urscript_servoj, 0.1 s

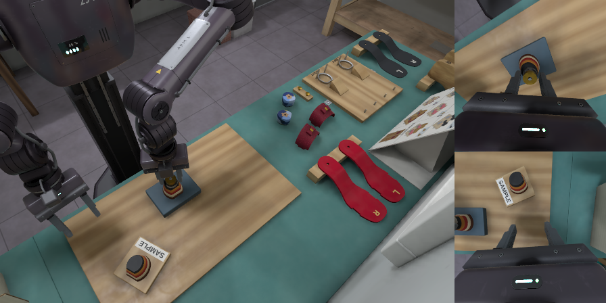R joints 133 55 -147 131 -50 -13 -30, 436 -235 142, 36 3 -93, 9 -100 0, 60. L joints 98 11 -109 93 -72 7 142, 445 -2 100, 0 1 -100, 51 86 0, 38. Torso joints 785. Base. Camera 852 -157 796, -44 39 -81, 64 77 2
servoj([2.3290, 0.9547, -2.5602, 2.2949, -0.8781, -0.2239, -0.5190]) # right
rq_move(117) # right
servoj([1.7139, 0.1839, -1.9086, 1.6265, -1.2569, 0.1227, 2.4773]) # left
rq_move(167) # left
set_torso([0.785])
set_base([0.000, 0.000, 0.0000])

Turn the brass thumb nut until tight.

servoj([1.7084, 0.1851, -1.9020, 1.6218, -1.2629, 0.1205, 2.5116]) # left
rq_move(255) # left
set_base([0.000, 0.000, 0.0001])
